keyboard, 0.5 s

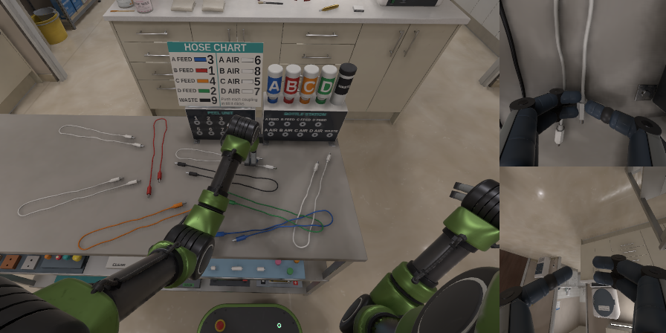R 583 554 304, 32 72 61, -91 6 41, 26, tips 0 -22 130, 12 21 131, -12 21 131. L 14 716 542, 9 100 -2, 16 0 99, 5, tips 0 11 127, 12 -10 130, -12 -12 130. Base. Head 0 54. Camera 1566, 0 81 58, 100 0 0

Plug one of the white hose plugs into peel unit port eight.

L> a6 r40 s2 k2 q8 x5
